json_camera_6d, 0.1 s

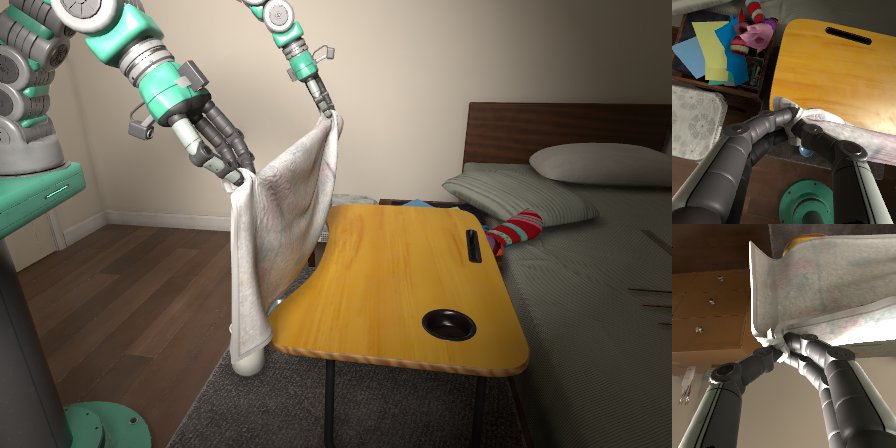R -126 -66 535, 60 77 20, 18 -38 91, 0, tips 0 -8 145, 12 7 146, -12 6 147. L -21 -283 1060, 47 82 34, -1 38 -92, 0, tips 0 16 145, 12 0 146, -12 0 145. Camera 661, -1 -92 -38
{"right": {"position": [-0.126, -0.066, 0.535], "rotation": [-0.776, 0.512, 0.369, 0.179, -0.381, 0.907], "gripper": 0.000, "thumb": [0.000, -0.008, 0.145], "index": [0.012, 0.007, 0.146], "middle": [-0.012, 0.006, 0.147]}, "left": {"position": [-0.021, -0.283, 1.060], "rotation": [0.885, -0.427, -0.184, -0.006, 0.384, -0.923], "gripper": 0.000, "thumb": [0.000, 0.016, 0.145], "index": [0.012, 0.000, 0.146], "middle": [-0.012, 0.000, 0.145]}}

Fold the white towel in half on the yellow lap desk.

{"right": {"position": [-0.093, -0.039, 0.540], "rotation": [-0.749, 0.545, 0.377, 0.179, -0.381, 0.907], "gripper": 0.000, "thumb": [0.000, 0.018, 0.129], "index": [0.012, -0.013, 0.135], "middle": [-0.012, -0.018, 0.134]}, "left": {"position": [0.013, -0.257, 1.066], "rotation": [0.868, -0.456, -0.197, -0.006, 0.387, -0.922], "gripper": 0.000, "thumb": [0.000, -0.011, 0.130], "index": [0.012, 0.020, 0.134], "middle": [-0.012, 0.017, 0.134]}}
